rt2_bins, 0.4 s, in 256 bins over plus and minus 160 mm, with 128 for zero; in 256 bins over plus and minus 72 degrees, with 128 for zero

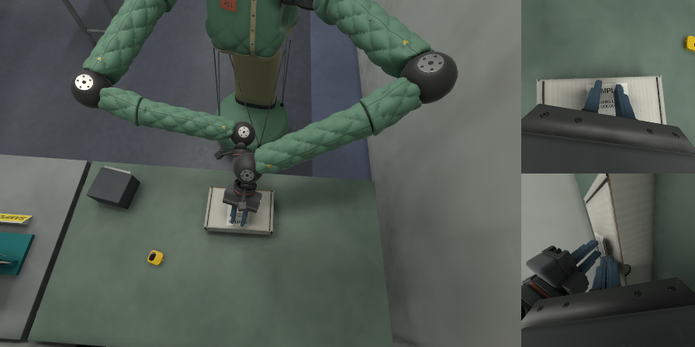R 773 138 70, 92 15 -37, -37 -6 -93, 0. L 866 155 72, 57 -6 -82, -10 -100 0, 23. Base. Camera 1051 251 922, -40 -6 -92, -21 98 2

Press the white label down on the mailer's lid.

0 118 126 131 128 128 128 236 128 127 127 128 128 128 201 128 128 128
